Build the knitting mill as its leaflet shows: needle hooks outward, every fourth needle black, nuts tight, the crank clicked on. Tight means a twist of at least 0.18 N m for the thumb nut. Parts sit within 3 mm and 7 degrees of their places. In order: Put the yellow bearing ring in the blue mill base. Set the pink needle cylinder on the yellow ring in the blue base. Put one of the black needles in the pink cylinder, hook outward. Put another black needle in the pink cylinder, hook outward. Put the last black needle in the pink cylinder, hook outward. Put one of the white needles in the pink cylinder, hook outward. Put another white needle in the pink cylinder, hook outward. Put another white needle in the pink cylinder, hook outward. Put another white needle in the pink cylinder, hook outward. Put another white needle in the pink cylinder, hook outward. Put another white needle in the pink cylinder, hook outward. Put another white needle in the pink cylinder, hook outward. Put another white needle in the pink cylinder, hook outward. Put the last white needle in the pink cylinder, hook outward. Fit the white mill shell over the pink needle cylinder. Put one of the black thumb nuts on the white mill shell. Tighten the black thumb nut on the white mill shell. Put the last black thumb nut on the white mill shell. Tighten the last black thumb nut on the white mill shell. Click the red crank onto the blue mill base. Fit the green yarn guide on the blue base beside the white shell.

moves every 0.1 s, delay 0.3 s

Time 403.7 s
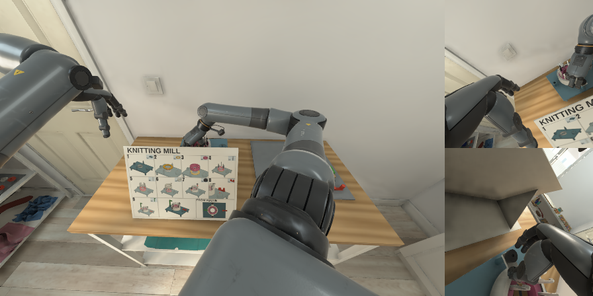C542 R469627381493599512412500452042t517518623i526576624m506576624r487540567e564563341 L418565351500600500514500401096t517513622i529394623m506393625r482393621e417546241 E442542

R495500489e500492501
R498500486500500499500e505492498
R503500485e508492496
R501500483e507495496
R496499483t502505500e504495498
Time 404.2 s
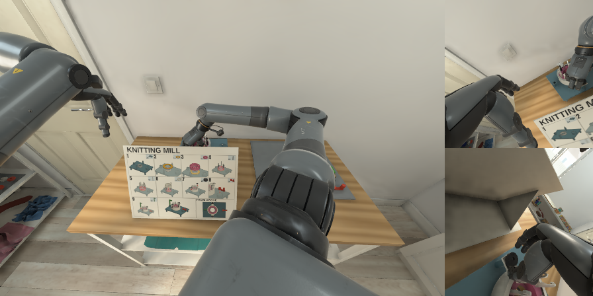C542 R468626378494599513412500452045t515514624i526576624m506576624r487540567e565560341 L418564351500600500514500401096t517513622i529394623m506393625r482393621e418545241 E442542

R498499484t503507500
R503500489t502509500
R511500503t501508499
R514500518t500501500
R504500526t499498500
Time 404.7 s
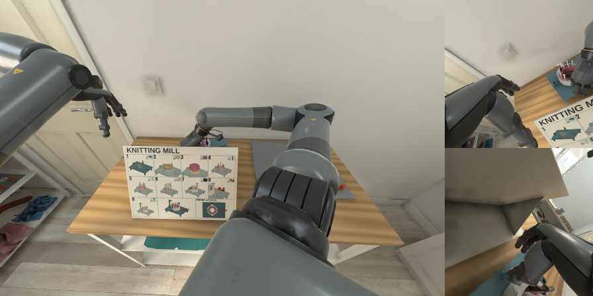C542 R468626371494599512412500452043t517516624i526576624m506576624r487540567e567557340 L418564351500600500514500401096t517513622i529394623m506393625r482393621e417546241 E442542

R491500525
R486500512
R489500496
R498499486
R504499484
